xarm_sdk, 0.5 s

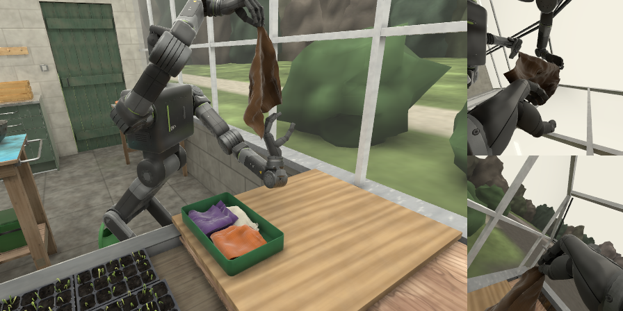R 448 12 1455, 66 10 -75, 75 1 66, 0, tips 14 40 125, 22 50 126, 3 51 125, -12 47 122, -27 49 109. L 540 14 1122, 47 49 73, 78 15 -61, 48, tips 15 -15 124, 21 -78 126, 4 -78 125, -13 -79 122, -27 -81 109. Base. Camera 756 -984 1379, -37 86 -36, 92 38 -4
right.set_servo_cartesian([447.6, 11.7, 1454.9, 138.3, -3.8, 94.4])
right.set_gripper_position(0)
right.move_thumb(13.6, 39.9, 125.2)
right.move_index(21.9, 50.2, 125.7)
right.move_middle(3.5, 51.0, 125.2)
right.move_ring(-12.5, 46.7, 121.9)
right.move_little(-27.1, 48.6, 109.5)
left.set_servo_cartesian([540.5, 14.1, 1122.3, -39.6, -18.2, -64.6])
left.set_gripper_position(421)
left.move_thumb(15.0, -15.4, 124.1)
left.move_index(20.9, -77.9, 125.5)
left.move_middle(3.9, -78.2, 125.2)
left.move_ring(-12.8, -79.3, 122.0)
left.move_little(-27.1, -80.9, 109.2)
base.move(0.0, 0.0, 0.0)

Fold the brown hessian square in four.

right.set_servo_cartesian([447.9, 11.5, 1455.0, 138.3, -3.8, 94.4])
right.move_thumb(15.9, 55.3, 119.9)
right.move_index(20.5, 42.1, 122.9)
right.move_middle(3.9, 48.3, 123.7)
right.move_little(-27.0, 48.6, 109.4)
left.set_servo_cartesian([541.4, 14.8, 1123.3, -39.7, -18.2, -64.6])
left.set_gripper_position(420)
left.move_thumb(15.1, -15.1, 124.1)
left.move_index(20.9, -77.7, 125.8)
left.move_middle(3.9, -78.1, 125.2)
left.move_ring(-12.8, -79.7, 121.9)
left.move_little(-27.1, -80.8, 109.3)
